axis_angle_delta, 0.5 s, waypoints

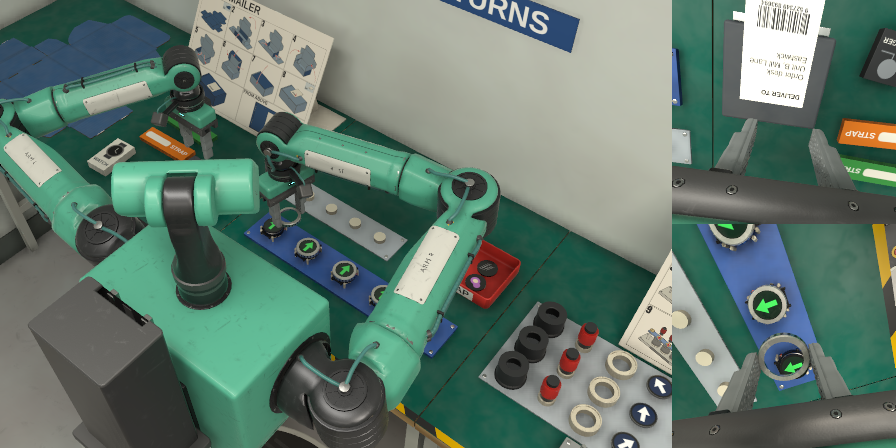R 408 169 110, 0 -1 -100, -98 21 0, 49. L 425 444 132, 0 -1 -100, 4 100 -1, 53. Base. Camera -328 -562 1226, 52 42 -74, 62 -78 -2

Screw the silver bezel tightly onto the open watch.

right position: 0.6 5.7 -5.0; rotation: 0.09 -0.04 0.99 4.2; gripper: 3.9
left position: 0.1 1.2 0.0; rotation: 0.75 -0.41 0.52 0.5
base: 0.0 0.0 0.0
